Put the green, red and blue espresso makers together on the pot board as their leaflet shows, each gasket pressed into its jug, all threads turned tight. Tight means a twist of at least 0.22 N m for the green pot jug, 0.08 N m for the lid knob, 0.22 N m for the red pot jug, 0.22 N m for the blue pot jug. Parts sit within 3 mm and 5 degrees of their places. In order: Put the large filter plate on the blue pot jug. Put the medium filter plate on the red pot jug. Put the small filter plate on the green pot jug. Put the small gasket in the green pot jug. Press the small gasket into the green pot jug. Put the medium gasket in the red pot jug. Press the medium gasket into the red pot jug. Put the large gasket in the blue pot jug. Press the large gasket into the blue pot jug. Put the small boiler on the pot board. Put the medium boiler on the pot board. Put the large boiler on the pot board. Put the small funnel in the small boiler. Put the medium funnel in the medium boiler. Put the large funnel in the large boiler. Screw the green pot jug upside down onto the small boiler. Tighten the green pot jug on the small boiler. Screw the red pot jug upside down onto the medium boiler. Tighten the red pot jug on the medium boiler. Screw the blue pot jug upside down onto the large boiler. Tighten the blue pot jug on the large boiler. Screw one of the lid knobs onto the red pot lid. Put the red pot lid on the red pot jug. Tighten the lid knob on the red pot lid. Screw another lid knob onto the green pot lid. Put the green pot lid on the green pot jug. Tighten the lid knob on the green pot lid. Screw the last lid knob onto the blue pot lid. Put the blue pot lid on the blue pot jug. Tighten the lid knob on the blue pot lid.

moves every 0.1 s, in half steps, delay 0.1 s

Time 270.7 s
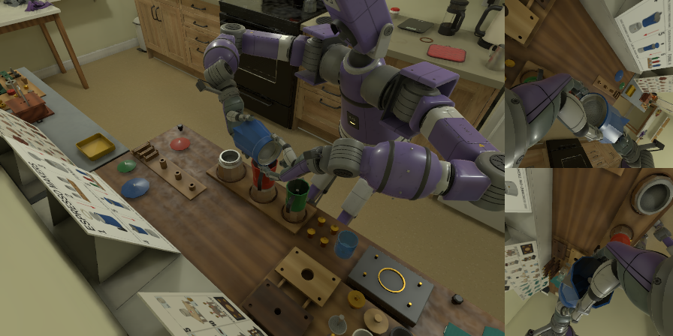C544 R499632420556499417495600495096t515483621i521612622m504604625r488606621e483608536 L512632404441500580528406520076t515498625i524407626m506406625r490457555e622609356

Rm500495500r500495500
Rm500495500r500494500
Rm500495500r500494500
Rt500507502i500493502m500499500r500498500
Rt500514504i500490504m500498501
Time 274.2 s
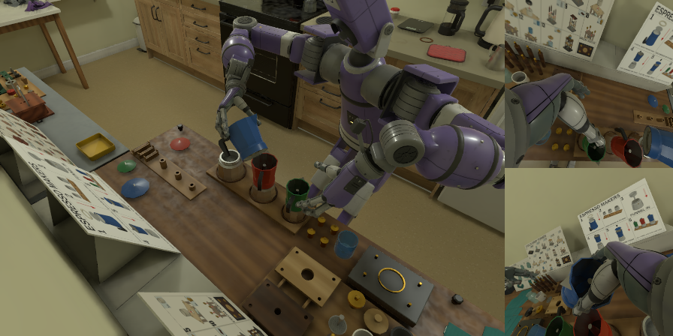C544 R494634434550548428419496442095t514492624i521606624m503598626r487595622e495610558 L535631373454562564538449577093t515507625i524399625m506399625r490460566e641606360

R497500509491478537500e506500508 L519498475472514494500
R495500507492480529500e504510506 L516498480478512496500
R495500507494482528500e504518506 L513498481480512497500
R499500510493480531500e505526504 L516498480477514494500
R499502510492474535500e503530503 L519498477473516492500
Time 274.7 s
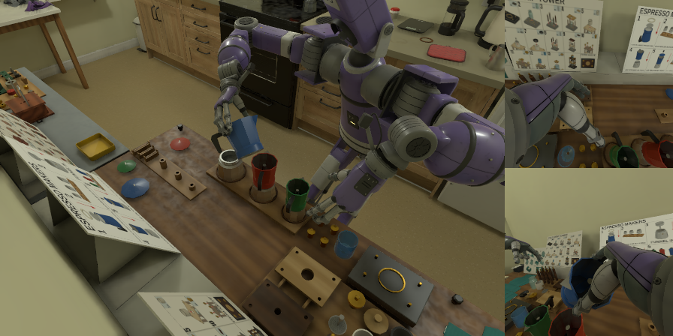C544 R492635437545559434441465428095t514492624i521606624m503598626r487595622e496611560 L541631366464579549549471582093t515507625i524399625m506399625r490460566e644606361

R499502510491470537500e500530500 L521496476470518494500
R498500512492466542500e496526492 L523496472469520491500
R497500516491456550500 L528498463464526487500
R495502515489448555500 L531498460459532483500
R494504517491442556500 L534500457458534481500
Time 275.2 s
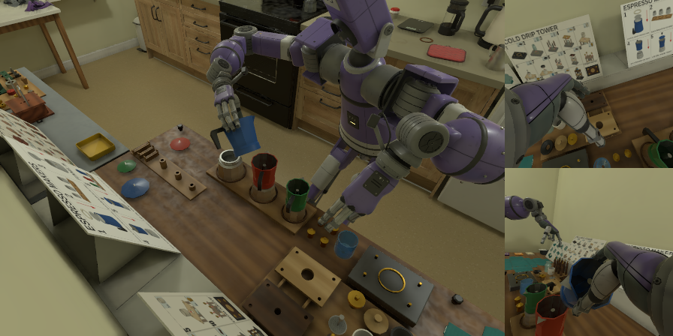C544 R491636442539573444491442419095t515491624i521606624m503598626r487595622e495618559 L549631356482595526565492576093t515507625i524399625m506399625r490460566e646607362

R494506517494440553500 L531500460462532480500
R494508517496436554500 L526500469470526483500
R495510515497436550500t500544501r501496500 L518500479481518487500
R494510517498434546500e469496438 L508500488490510492500
R494510517502434543500e470488434
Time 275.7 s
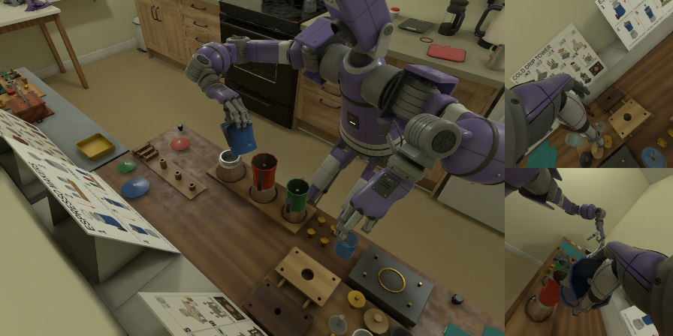C544 R489640447528587459562451439095t515491624i521606624m504597626r487594623e488623546 L557631346500600501581500559093t515507625i524399625m506399625r490460566e648607363

R495510515504430542500e472488429
R495512515505430540500e475486427
R496512518508428537500e479476429
R496510518511428534500e484472433
R495510515512426532500e487474430
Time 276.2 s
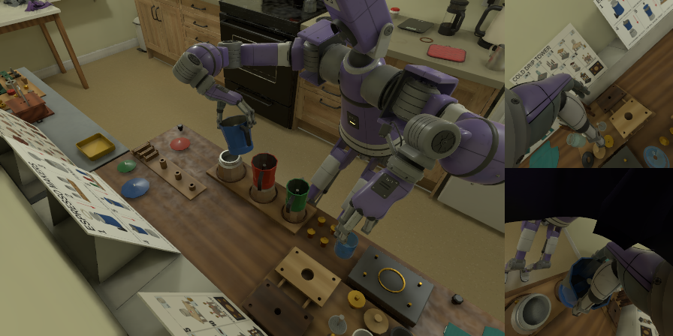C544 R488643452516596477598482495095t515491624i521606624m504597626r487594622e481619528 L557631346500600500581500559093t515507625i524399625m506399625r490460566e648607363

R495512515513426528500e492462440
R495512515516424527500e495438447
R495510515517430523500t499543501i498474505e501422456
R495506513515444516500e506426466
R496502511509462510500e505448479
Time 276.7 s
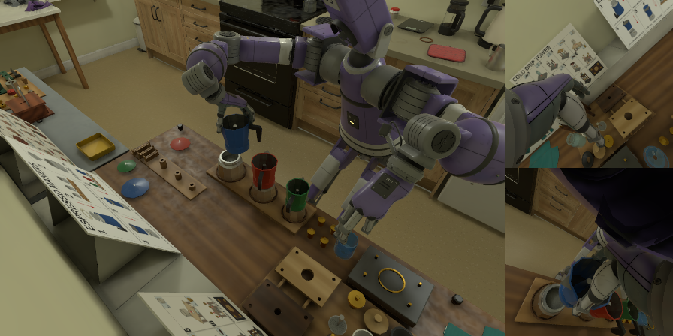C544 R486647457504600495584500554095t515491624i521606624m504597626r487594622e479606512 L557631346500600500581500559093t515507625i524399625m506399625r490460566e648607363

R498502506505482504500e503478491
hold
hold
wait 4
R500496500
hold
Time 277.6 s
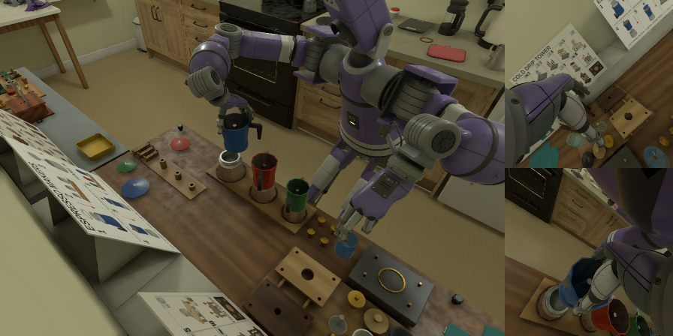C544 R485648458500600500573500568095t515491624i520606624m504597626r487594622e480600509 L557631346500600500581500559093t515507624i524399625m506399625r490460566e648607363

hold
hold
R480510497499500504500e500486494
R463524495498500506500e504476489 Le502498501
R472538496e505480491
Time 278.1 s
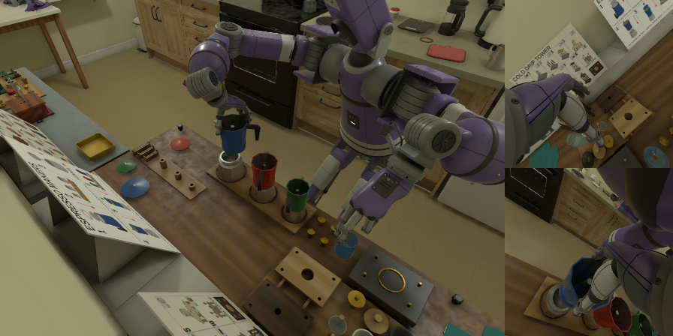C544 R484649458499600500573501568095t515491624i520606624m504597626r487594622e480599509 L557631346500600500581500559093t515507625i524399625m506399625r490460566e648607363

R490548499e503488491
R497538501e501496496
R499522502
R500514500t499542502i500474505r502497500
R502510501
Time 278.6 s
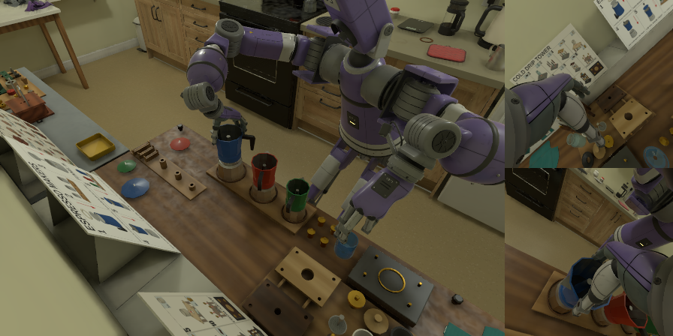C544 R480659458498600499573502568095t515491624i520606624m504597626r487594622e481597507 L557631346500600500581500559093t515507625i524399625m506399625r490460566e648607363

hold
R500498500
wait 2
Rt501539503i498478505m500483500r500496500
R500500500t501533503i498482504m500485500r500497500
R500502500t501528504i498484504m500487500r500498500
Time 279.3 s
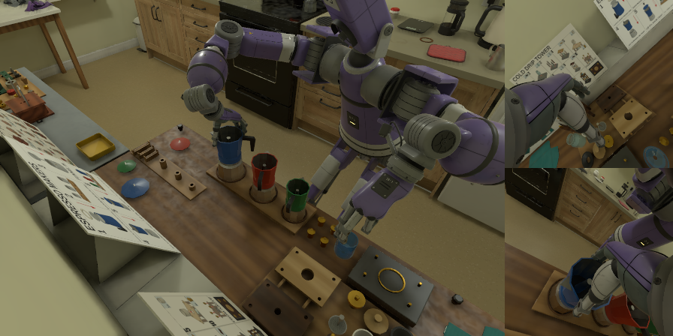C544 R480660458498600499573502568096t513490623i521605624m504597626r488594622e481597507 L557631346500600500581500559093t515507625i524399625m506399625r490460566e648607363

R500504500t501525504i498486504m500488500r501500500
R501502498499504502500t501523504i499487504
R503504499499532502500t501522504i499487504m500489500
R503506499500564500500t501521504i499487504m500490500
R502506501498578499500t500520504i499488503 L500500500
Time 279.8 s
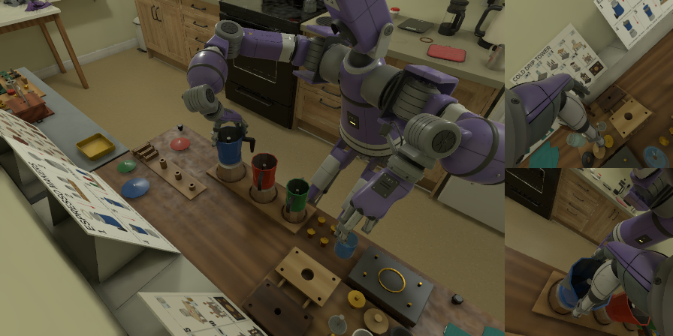C544 R480661458497600500576502565096t514489623i521606624m504597626r488595622e481598508 L557631346500600500581500559093t515507625i524399625m506399625r490460566e648607363

R503506499497580501500i498488503
R503506499499580502500i498489503r500499500
R503506499500580500500t500519504i499491503
R503506497500580500500
R503506497500580500500t499519504m500490500
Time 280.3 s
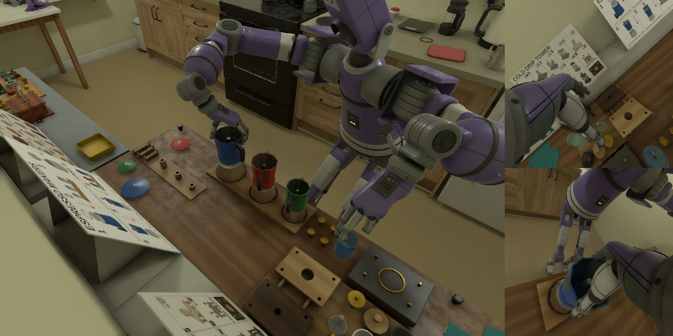C544 R481661458497600502600503492096t516489623i520606624m504597626r488595622e481601523 L557631346500600501581500559093t515507625i524399625m506399625r490460566e648607363

R503506497498578499500
R501506496498580499500i499490503m500492500r500501500
R501506496500580500500
R501508496500582500500
R501506496500580500500r500498500
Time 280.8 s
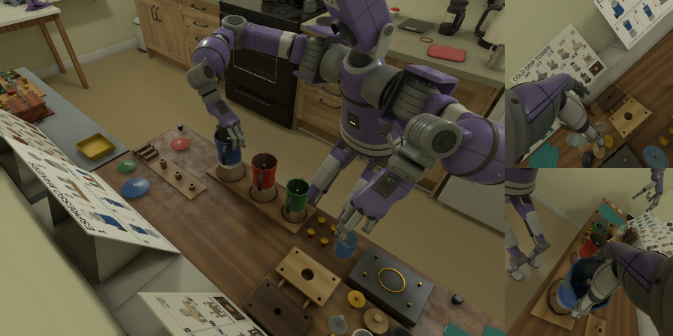C544 R482661457499600503567503426096t516487623i521606624m504596626r488595622e485603541 L557631346500600501581500559093t515507625i524399625m506399625r490460566e648607363

R499506496500578500500
R499506496500578500500
R499506496500578500500t498520504r500501500
R499506496500580500500
R499508496500578500500
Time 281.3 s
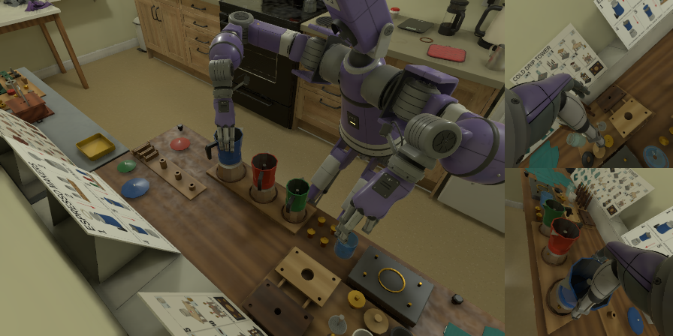C544 R482661456501600503506503400096t515487623i521606624m504596626r488594622e491604551 L557631346500600500581500559093t515507625i524399625m506399625r490460566e648607363

R497508497500578500500r500499500
R497506497500580500500
R497506497500580500500
R497506497500580500500
R497506497500580500500t501520504
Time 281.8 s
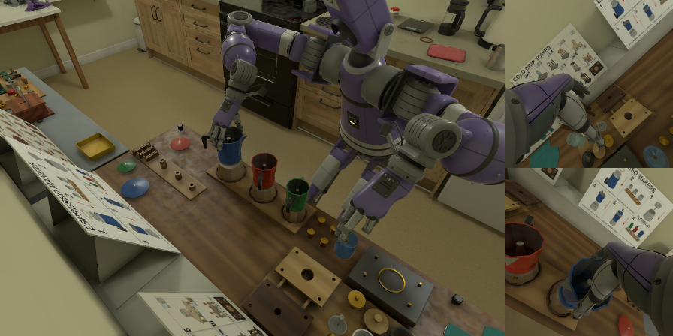C544 R481662455503600501431503428096t513488623i520606624m504597626r487595622e489603548 L557631346500600500581500559093t515507625i524399625m506399625r490460566e648607363

R496508499502580501500
R496506499502578501500
R496506499502580501500t503519504i500492502
R496506501502580501500
R496506501502574501500
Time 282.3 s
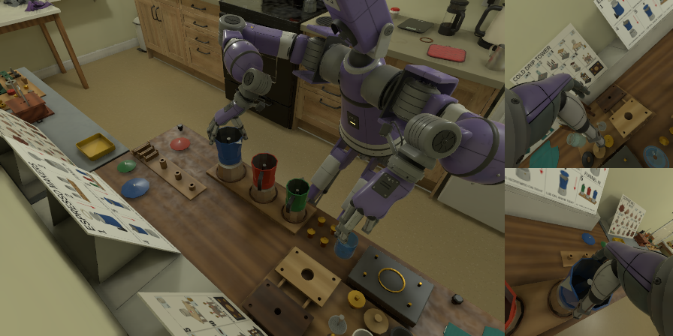C544 R480662455502600499400502494096t513488623i520606624m504597626r487595622e482600528 L557631346500600500581500559093t515507625i524399625m506399625r490460566e648607363

R498506499500546500500
hold
R500506500502502501500
hold
R498500499500500500500t502514503i500495501m500493500
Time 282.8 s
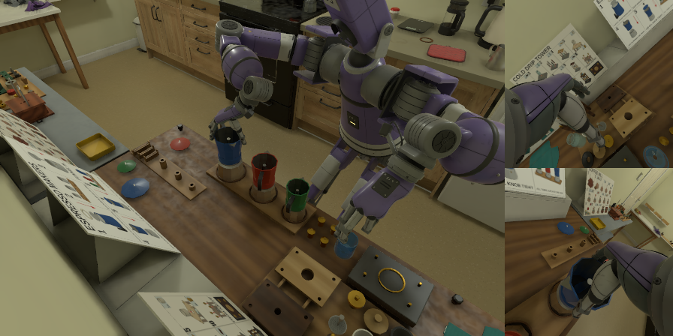C544 R480662455502600498404503529096t514489623i520604624m504597626r487595622e480601519 L557631346500600500581500559093t515507625i524399625m506399625r490460566e648607363

Rt501504501i500498500m500498500
Rt500499500i500501500m500501500r500501500
Rt499499500i500502500m500501500r500502500
Rt500499500i500502500m500502500r500503500
Rt501500500i500502500m500503500r500503500
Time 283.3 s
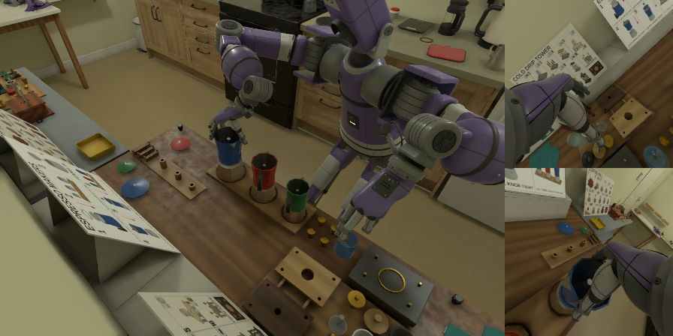C544 R480662455502600498404503529096t514485622i520607624m503599626r487596622e480601519 L557631346500600500581500559093t515507625i524399625m506399625r490460566e648607363

Rt501498499i500503498m500507499r500507500
Rt501496497i501506496m500510497r500513497
Rt501496497i501505496m501509497
R503502499t500499499
Rt501501500i501501498
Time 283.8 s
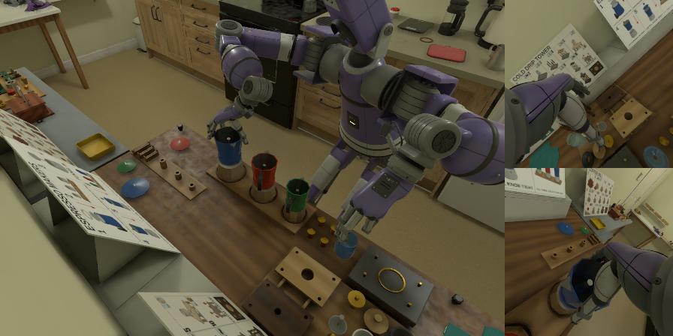C544 R480662455502600498404502529096t515481620i521611622m504609624r487609620e480601519 L557631346500600500581500559093t515507625i524399625m506399625r490460566e648607363

Rt499502502i500499501
Rt501501501i500498502
hold
R500496500t500501500
R500482500i500499500e503480499 Le499500502
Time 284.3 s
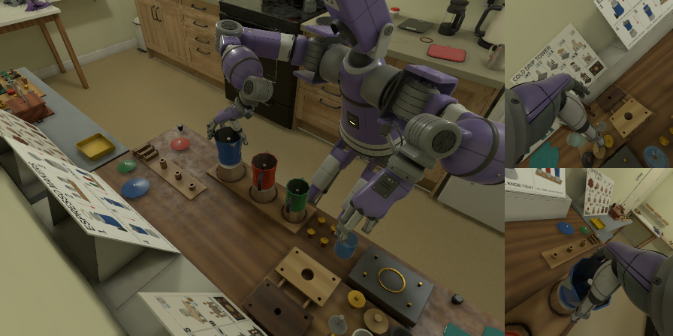C544 R480662455502600498404503529096t516483621i521611621m504611623r487611619e480601519 L557631346500600500581500559093t515507625i524399625m506399625r490460566e648607363

R500466500502498501500e507464498
R501460498502490501500e507464509
R501464498500474500500
R502478501501438498500
R504492501501406498500
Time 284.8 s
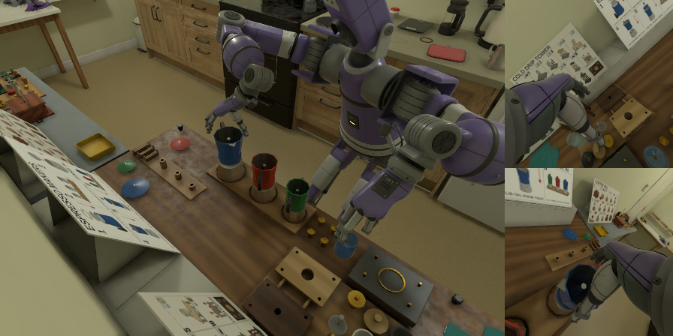C544 R480653455502600499401502513096t515483621i521610621m504611623r487611619e482594522 L557631346500600501581500559093t515507625i524399625m506399625r490460566e648607363

R504496501499394497500
R504498501498392499500
R504500501498394499500
R506498502500396500500
R503498503498404499500e521512542 Le500502500
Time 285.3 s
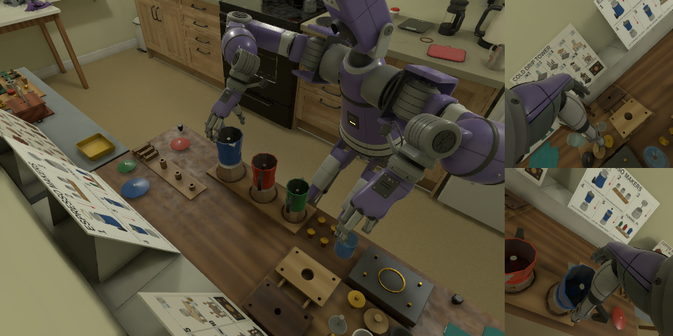C544 R481652455503600503435504424096t515483621i521610621m504611623r487611619e488602547 L557631346500600501581500559093t515507625i524399625m506399625r490460566e648607363

R501498504499406497500
R499498504499408497500
R499500502499408497500
R499500502499406497500
R499498504501400498500
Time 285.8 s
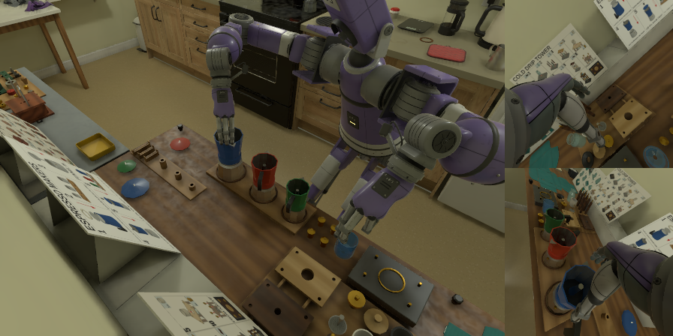C544 R482652456501600504518504402096t515483621i521610621m504611623r487611619e490605551 L557631346500600500581500559093t515507625i524399625m506399625r490460566e648607363

R499498504500394500500e468496434
R499500504500390500500
R497502503501394498500
R497522501503424499500
R499542502503458499500e490508462
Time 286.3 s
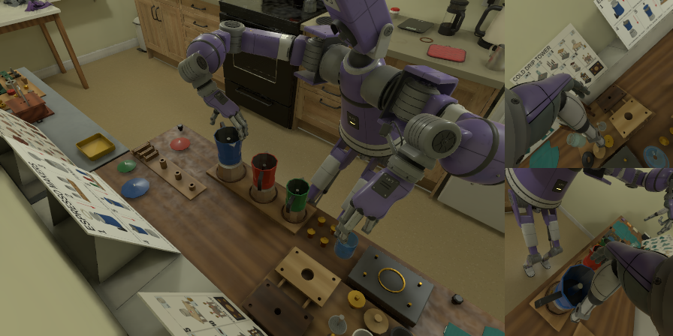C544 R481652457498600502591502459096t515483621i521610621m504611623r487611619e482605533 L557631346500600500581500559093t515507625i524399625m506399625r490460566e648607363

R499544502502482501500
R499536502
R499522502
hold
R500500500
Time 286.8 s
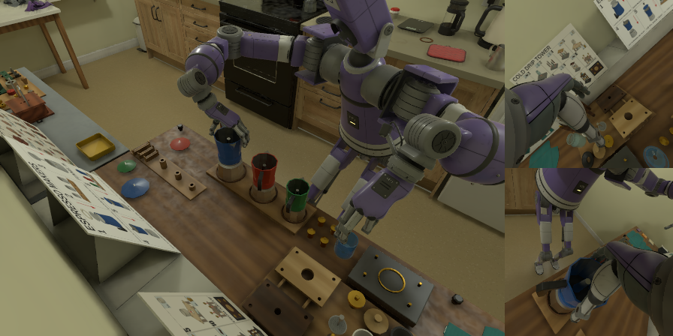C544 R481661457498600503596503471096t515483621i521610621m504611623r487611619e481608528 L557631346500600500581500559093t515507625i524399625m506399625r490460566e648607363

hold
Rt500503502i500499501m500497502r500498501
Rt500505502i500497502m500495502r500496502
Rt500506503i500496503m500495502
Rt500507502i500495503m500495501r500496502
Rt500501500i500495502m500496500r500497501
R500502500t500499500i500499501m500495500r500494500
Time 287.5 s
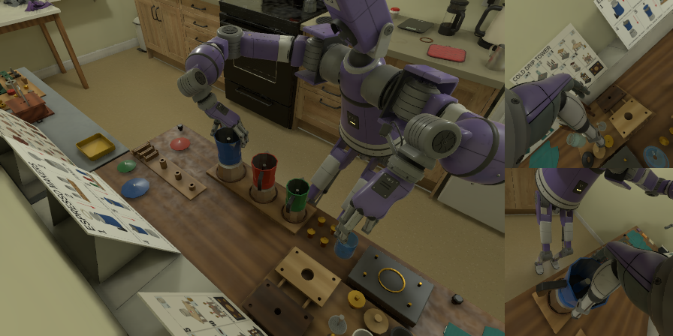C544 R481661457498600503596503471096t515488623i521608623m504605625r487607621e481608528 L557631346500600500581500559093t515507625i524399625m506399625r490460566e648607363

R500504500m500495500
R500506500t500499500m500495500r500495500
Rm500495500r500495500
Rm500495500r500494500
Rt500504501i500498501m499500500r500498500
R497506501t500512503i500493502m500498500
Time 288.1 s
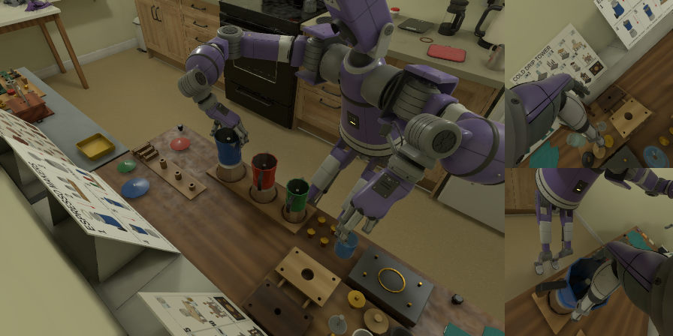C544 R481661457498600503596503471096t515485622i521607624m504597625r487596621e481608528 L557631346500600500581500559093t515507625i524399625m506399625r490460566e648607363

Rt500521505i500488503m500495500
Rt500525505i499485504m500491500
R500504500500508500500
R501506498500542500500t500527504i499484504m500486500r500495500
R501506498500580500500
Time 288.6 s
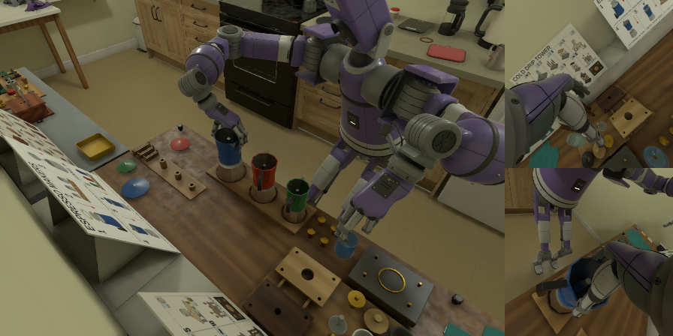C544 R481661457498600503594503465096t515489623i521605624m504598625r487597622e481608528 L557631346500600500581500559093t515507625i524399625m506399625r490460566e648607363

R503506499500598500500i499482504m500487500
R501504498500602500500r500496500
R501504498500602500500
R501506498499602502500
R501506498499602502500
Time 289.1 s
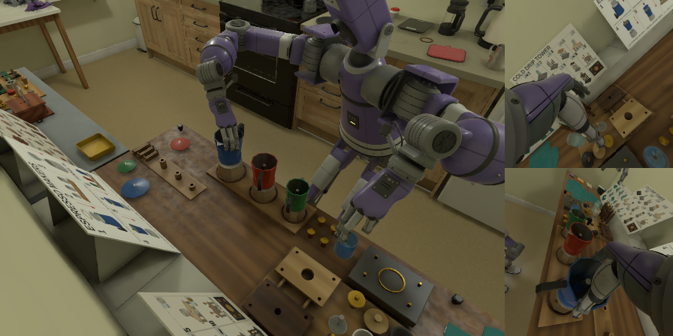C544 R481661457501600504528504404096t515489623i521604625m504597625r487592621e488609547 L557631346500600501581500559093t515507625i524399625m506399625r490460566e648607363

R501504498500600500500
R499506497500600500500
R499506497500600500500i500485503
R499506497500600500500
R499506497500600500500
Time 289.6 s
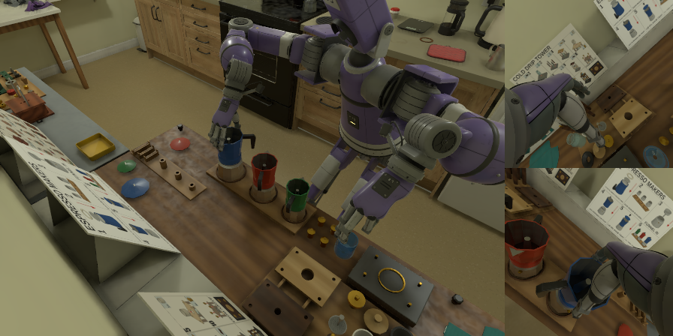C544 R481662456504600501438503421096t514489623i521603625m504597625r487592621e490609551 L557631346500600500581500559093t515507625i524399625m506399625r490460566e648607363

R499504497502602501500
R497504497502604501500
R499504497502584501500
R501504498502546501500
Rt503528505i500488503
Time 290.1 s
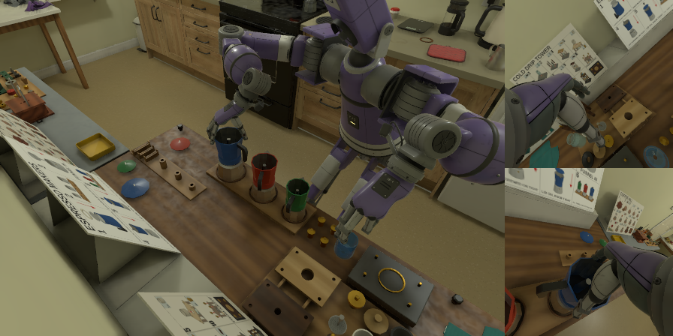C544 R480662455503600498400503494095t514489623i521602625m504597625r487592621e482609531 L557631346500600500581500559093t515507625i524399625m506399625r490460566e648607363

hold
hold
R501506498500504500500t503539504i499481503m500485499
R499512497500518500500t503553502i499472504m500481499r501495501
R499518497502528501500t504553501m500480498
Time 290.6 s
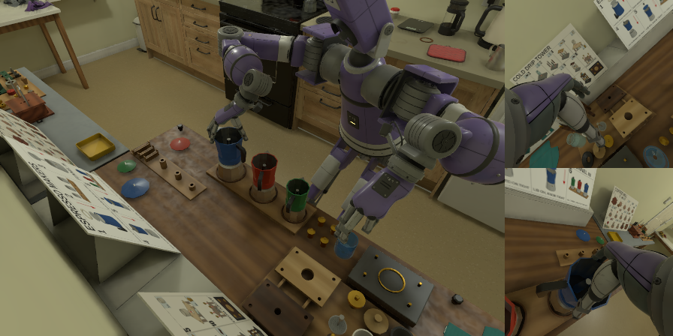C544 R480662456503600498400503500096t514489623i521602625m504597625r487592621e481609529 L557631346500600500581500559093t515507625i524399625m506399625r490460566e648607363

R501520498502530501500t504553501r501493500
R501522498502530501500t503554500i500471503m501482498r501494500
R499524497503532499500
R499524497503532499500
R501524498503532499500
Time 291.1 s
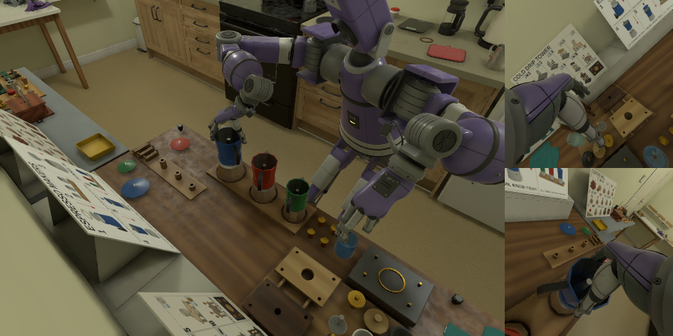C544 R480662456502600497404503529093t512490623i521601625m504597625r487592622e480610522 L557631346500600500581500559093t515507625i524399625m506399625r490460566e648607363

R501524498503532499500
R501526498503532499500
R500524500501532498500
R500524500501532498500
R501526498503532499500
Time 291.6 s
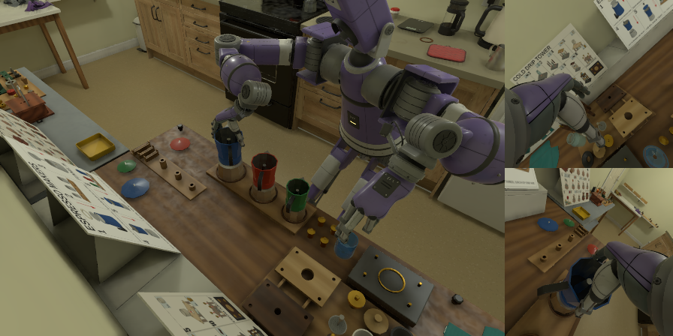C544 R480662456501600496415503553093t510491623i522601625m505597625r487593621e479611515 L557631346500600500581500559093t515507625i524399625m506399625r490460566e648607363

R501524498503532499500
R500524500501530498500
R500526500501522498500
R503526499503514497500
R503524499503512497500
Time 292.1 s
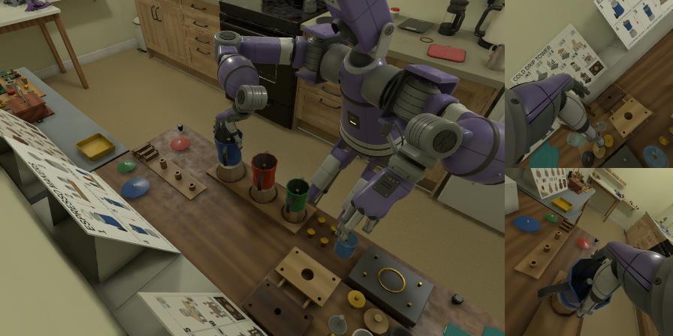C544 R480662456499600496432502573093t508491623i523601625m505598625r487593621e479607510 L557631346500600500581500559093t515507625i524399625m506399625r490460566e648607363

R496502499500500500500
hold
hold
Rt504552500m500481499
hold
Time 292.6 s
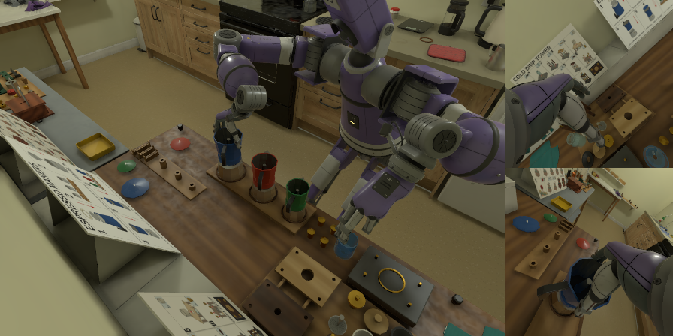C544 R479662456499600496432503573093t511491623i522601625m505598625r487593622e480605510 L557631346500600500581500559093t515507625i524399625m506399625r490460566e648607363

R498500499500500500500
Rt503552500
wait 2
R500502500t501550500i499473503m500482499r501494500
Rt500524503i499487502m500491500r501497500
Rt501500500i500500501m500500501r500501500
Rt501499499i500501500m500501500
Rt501499499i500501500m500502500r500502500
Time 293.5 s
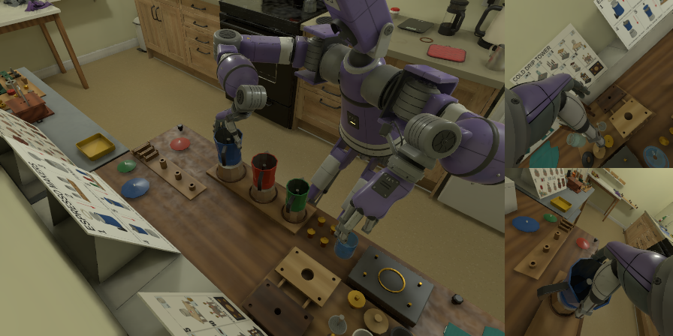C544 R479662456499600496432503574095t510490623i522602625m504598625r487593622e480605510 L557631346500600500581500559093t515507625i524399625m506399625r490460566e648607363

Rt501499500i500498501m500502500r500503500
Rt500499499i500499500m500504500r500504500
Rt503494496i500507496m500510498r500508500
Rt504492495m500510497r501513498
Rt504494498i499506497m500508498r501513497
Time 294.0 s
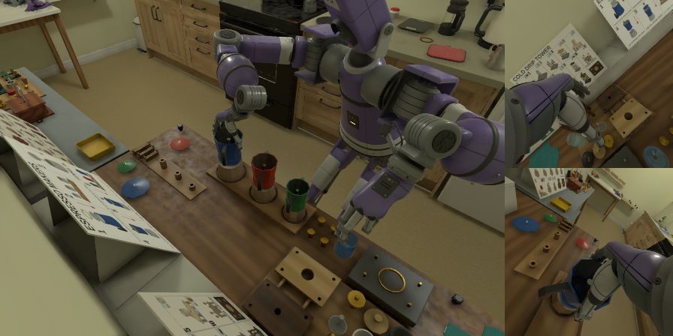C544 R479662456499600496432503574096t512484620i522608623m504606624r487601622e480605510 L557631346500600500581500559093t515507625i524399625m506399625r490460566e648607363

Rt500499501i499501500
R500486500t499503502
R500464500t501503502i500498501r500501500e505460498
R500450500t502502501e508444501
R500446500e510448501 Le504494501
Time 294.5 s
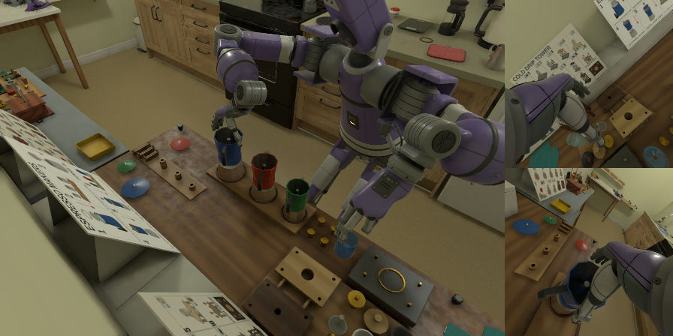C544 R479657456499600496432503574096t514482620i521610622m504611623r488612619e480601510 L557631346500600501581500559093t515507625i524399625m506399625r490460566e648607363

R500452500e510456501
R500466500e508470501
R500474500
hold
hold
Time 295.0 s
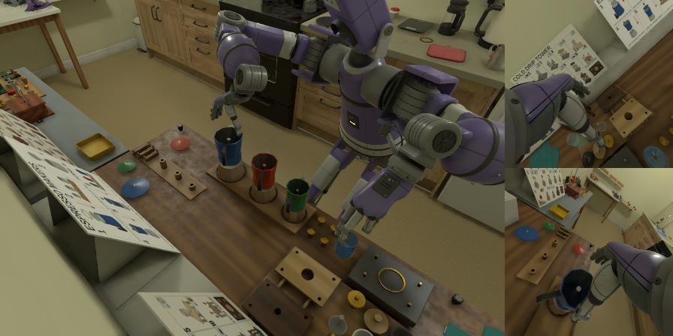C544 R479647456499600496432503573096t515483620i521610622m504611623r488612619e482591511 L557631346500600500581500559093t515507625i524399625m506399625r490460566e648607363

hold
hold
hold
R500502500
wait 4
Rt500501501i501499501m500499501r500489502
Rt500503502i502497502m501497502r500462498
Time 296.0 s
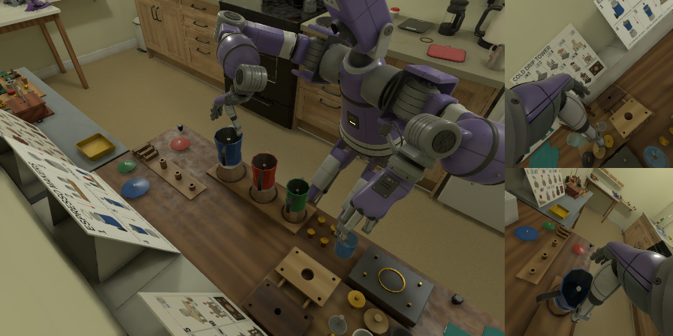C544 R479647456499600496432503573096t515483620i521610622m504611623r488611619e482591511 L557631346500600500581500559093t515507625i524399625m506399625r490460566e648607363

Rt500504502i502496502m502496502r501436473
Rt500504502m502496502r502442449
Ri501498501r502469451
Rm500499500
hold
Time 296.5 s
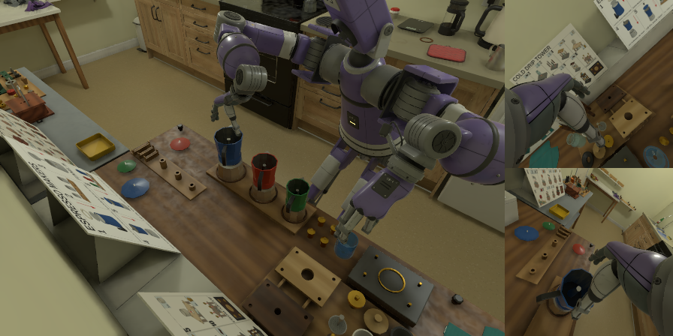C544 R479647456499600496432503574096t515487623i524606624m506607626r490540571e482591511 L557631346500600500581500559093t515507624i524399625m506399625r490460566e648607363

Rm500499500r500500498
R482504521502496501500t500506501i500494501m500494500r500500499e503488527
R452506557502486501500t500511501i500489501m500488500e511476570
R436512579500482500500t500511501i500488501m500488500e515488596
R434520585500480500500t500513500i500488500m500488500e515512601
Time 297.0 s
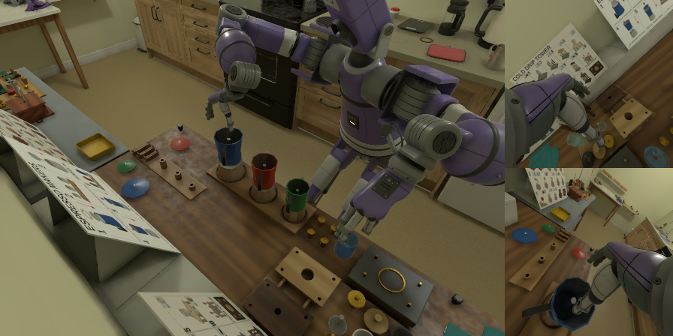C544 R472648464499600496427502569087t515496624i524597626m506598625r490540566e483588518 L557631346500600501581500559093t515507625i524399625m506399625r490460566e648607363

R436532579502480501500t500513500i500489500m500488500e515532596
R436540577502480501500t500513500i500489500m500488500
R439546576502482501500t500513500i500489500m500488500
R439548576501482503500t500512500i500489500m500488500
R439548576501482503500t500506500i500493500m500493500
